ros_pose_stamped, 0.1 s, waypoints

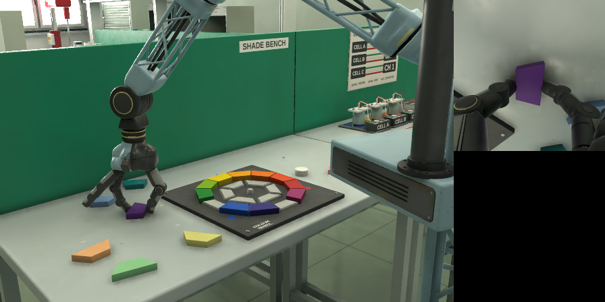R 525 580 14, 1 2 -100, 48 88 2, 37, tips 0 -32 177, 30 125 157, 0 28 178, -30 125 157. Base. Camera -628 779 496, 89 -35 -29, -37 -93 -3
pose: {position: {x: 0.5253, y: 0.5803, z: 0.0136}, orientation: {x: 0.246, y: 0.969, z: 0.012, w: 0.002}}
gripper: {position: 0.0372}
thumb: {thumb_x: 0.0000, thumb_y: -0.0320, thumb_z: 0.1767}
index: {index_x: 0.0303, index_y: 0.1249, index_z: 0.1567}
middle: {middle_x: 0.0000, middle_y: 0.0284, middle_z: 0.1785}
ring: {ring_x: -0.0303, ring_y: 0.1249, ring_z: 0.1567}
base: {forward: 0.0000, left: 0.0000, turn_left: 0.000}

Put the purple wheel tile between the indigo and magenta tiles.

pose: {position: {x: 0.5245, y: 0.5795, z: 0.0243}, orientation: {x: 0.246, y: 0.969, z: 0.014, w: 0.002}}
gripper: {position: 0.0233}
thumb: {thumb_x: 0.0000, thumb_y: -0.0276, thumb_z: 0.1758}
index: {index_x: 0.0303, index_y: 0.1251, index_z: 0.1565}
middle: {middle_x: 0.0000, middle_y: 0.0161, middle_z: 0.1748}
ring: {ring_x: -0.0303, ring_y: 0.1251, ring_z: 0.1565}
base: {forward: 0.0000, left: 0.0000, turn_left: 0.001}
